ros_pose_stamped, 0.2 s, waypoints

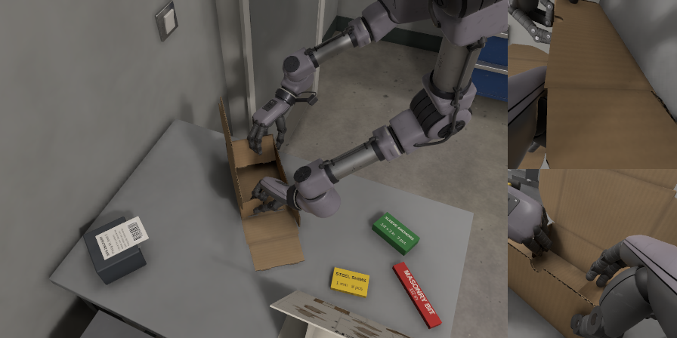R 255 -111 63, 16 40 -90, 92 27 28, 49, tips 18 18 124, 24 81 126, 5 82 125, -11 41 66, -27 38 59. L 326 56 22, 69 0 -72, -12 99 -12, 0, tips 9 -39 124, 21 -50 125, 5 -50 124, -12 -44 55, -28 -41 51. Base. Camera 424 706 1012, -9 -62 -78, -98 21 -5
right_pose: {position: {x: 0.2550, y: -0.1111, z: 0.0630}, orientation: {x: -0.564, y: -0.796, z: -0.213, w: 0.050}}
right_gripper: {position: 0.0487}
right_thumb: {thumb_x: 0.0179, thumb_y: 0.0178, thumb_z: 0.1241}
right_index: {index_x: 0.0236, index_y: 0.0809, index_z: 0.1256}
right_middle: {middle_x: 0.0050, middle_y: 0.0821, middle_z: 0.1253}
right_ring: {ring_x: -0.0114, ring_y: 0.0406, ring_z: 0.0656}
right_little: {little_x: -0.0271, little_y: 0.0379, little_z: 0.0595}
left_pose: {position: {x: 0.3255, y: 0.0562, z: 0.0223}, orientation: {x: -0.080, y: 0.924, z: -0.031, w: 0.372}}
left_gripper: {position: 0.0000}
left_thumb: {thumb_x: 0.0089, thumb_y: -0.0387, thumb_z: 0.1235}
left_index: {index_x: 0.0207, index_y: -0.0504, index_z: 0.1249}
left_middle: {middle_x: 0.0050, middle_y: -0.0503, middle_z: 0.1241}
left_ring: {ring_x: -0.0118, ring_y: -0.0435, ring_z: 0.0551}
left_little: {little_x: -0.0278, little_y: -0.0406, little_z: 0.0506}
base: {forward: 0.0000, left: 0.0000, turn_left: 0.000}

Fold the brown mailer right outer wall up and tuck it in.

right_pose: {position: {x: 0.2544, y: -0.1222, z: 0.0584}, orientation: {x: -0.589, y: -0.782, z: -0.195, w: 0.052}}
right_gripper: {position: 0.0460}
right_thumb: {thumb_x: 0.0152, thumb_y: 0.0195, thumb_z: 0.1241}
right_index: {index_x: 0.0233, index_y: 0.0811, index_z: 0.1256}
right_middle: {middle_x: 0.0050, middle_y: 0.0814, middle_z: 0.1252}
right_ring: {ring_x: -0.0115, ring_y: 0.0407, ring_z: 0.0653}
right_little: {little_x: -0.0269, little_y: 0.0380, little_z: 0.0595}
left_pose: {position: {x: 0.3166, y: 0.0532, z: 0.0074}, orientation: {x: -0.077, y: 0.930, z: -0.034, w: 0.359}}
left_gripper: {position: 0.0004}
left_thumb: {thumb_x: 0.0206, thumb_y: -0.0759, thumb_z: 0.1039}
left_index: {index_x: 0.0189, index_y: -0.0330, index_z: 0.1163}
left_middle: {middle_x: 0.0050, middle_y: -0.0346, middle_z: 0.1143}
left_ring: {ring_x: -0.0116, ring_y: -0.0425, ring_z: 0.0561}
left_little: {little_x: -0.0276, little_y: -0.0406, little_z: 0.0505}
